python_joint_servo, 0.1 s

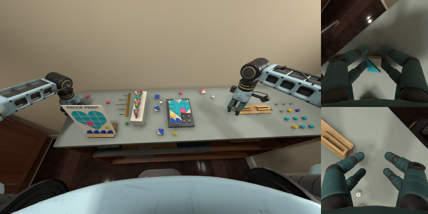R joints 92 73 -104 100 85 -92 -102, 416 -410 89, -19 -16 -97, -65 76 0, 36, tips 19 -26 131, 19 26 131, -19 26 131, -19 -26 131. L joints 84 63 -106 80 -103 77 -16, 485 469 24, -6 26 -96, 78 -58 -21, 21, tips 19 19 130, 19 -18 130, -19 -21 131, -19 21 131. Torso joints 734. Base. Head -3 56. Camera 124 -3 572, 55 -3 -83, -5 -100 0
right.servo_j([1.599, 1.269, -1.810, 1.752, 1.487, -1.600, -1.786])
right.gripper.move(0.036)
right.move_thumb(0.019, -0.026, 0.131)
right.move_index(0.019, 0.026, 0.131)
right.move_middle(-0.019, 0.026, 0.131)
right.move_ring(-0.019, -0.026, 0.131)
left.servo_j([1.463, 1.098, -1.848, 1.393, -1.794, 1.340, -0.288])
left.gripper.move(0.021)
left.move_thumb(0.019, 0.019, 0.130)
left.move_index(0.019, -0.018, 0.130)
left.move_middle(-0.019, -0.021, 0.131)
left.move_ring(-0.019, 0.021, 0.131)
torso.move(0.734)
base.move(0.000, 0.000, 0.000)
head.move(-0.050, 0.980)

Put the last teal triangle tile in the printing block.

right.move_index(0.019, 0.027, 0.131)
left.servo_j([1.486, 1.113, -1.840, 1.414, -1.792, 1.368, -0.289])
left.gripper.move(0.000)
left.move_thumb(0.019, 0.013, 0.128)
left.move_index(0.019, -0.009, 0.126)
left.move_middle(-0.019, -0.009, 0.126)
left.move_ring(-0.019, 0.009, 0.126)
